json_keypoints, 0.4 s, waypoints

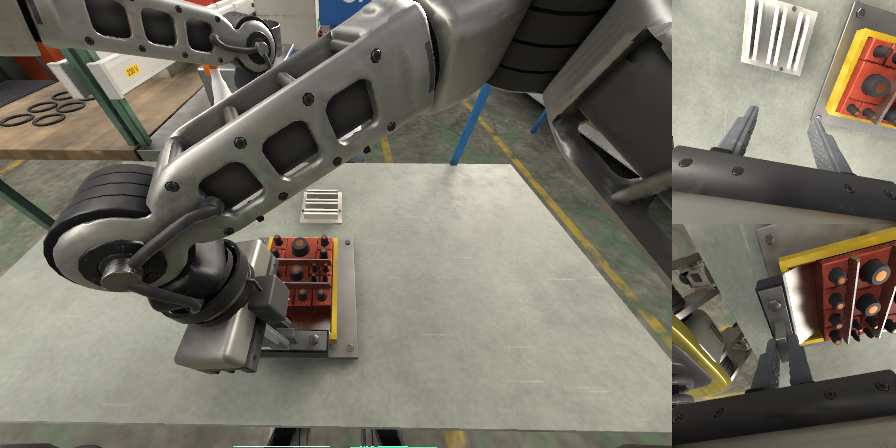R 211 71 109, -1 -24 -97, 100 -1 0, 12. L 511 120 134, 0 0 -100, -100 1 0, 60. Base. Head 0 49. Camera 118 0 421, 66 0 -75, 0 -100 0
{"right": {"points": [211.4, 100.7, 225.3, 194.8, 71.5, 109.0, 226.4, 71.2, 108.9]}, "left": {"points": [510.8, 120.8, 254.3, 470.6, 120.7, 134.3, 550.7, 119.8, 134.2]}, "base": [0.0, 0.0, 0.000], "head": [0.001, 0.850]}

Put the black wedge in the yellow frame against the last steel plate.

{"right": {"points": [222.0, 100.7, 237.6, 212.0, 71.4, 121.2, 232.2, 71.2, 121.3]}, "left": {"points": [510.7, 120.7, 254.3, 470.5, 120.7, 134.4, 550.6, 119.9, 134.3]}, "base": [-0.2, 0.0, 0.000]}
